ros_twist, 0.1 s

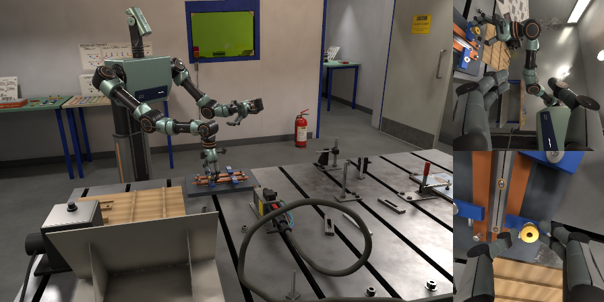R 632 -123 68, 0 -1 -100, 93 -38 0, 33, tips 0 -25 145, 12 25 147, -12 24 147. L 546 145 295, -6 -100 -4, -7 -3 100, 64, tips 0 41 146, 12 -40 147, -12 -40 147. Base. Camera 1572 -1182 707, -58 74 -34, 79 61 -4

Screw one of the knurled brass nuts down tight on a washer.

right_twist: {linear: {x: 0.003, y: -0.009, z: -0.002}, angular: {x: 0.00, y: 0.00, z: 2.14}}
right_gripper: {position: 0.033}
right_thumb: {thumb_x: 0.000, thumb_y: 0.000, thumb_z: 0.000}
right_index: {index_x: 0.000, index_y: 0.000, index_z: 0.000}
right_middle: {middle_x: 0.000, middle_y: 0.000, middle_z: 0.000}
left_twist: {linear: {x: 0.000, y: 0.000, z: 0.000}, angular: {x: 0.00, y: 0.00, z: 0.00}}
left_gripper: {position: 0.064}
left_thumb: {thumb_x: 0.000, thumb_y: 0.000, thumb_z: 0.000}
left_index: {index_x: 0.000, index_y: 0.000, index_z: 0.000}
left_middle: {middle_x: 0.000, middle_y: 0.000, middle_z: 0.000}
cmd_vel: {linear: {x: 0.000, y: 0.000}, angular: {z: 0.00}}
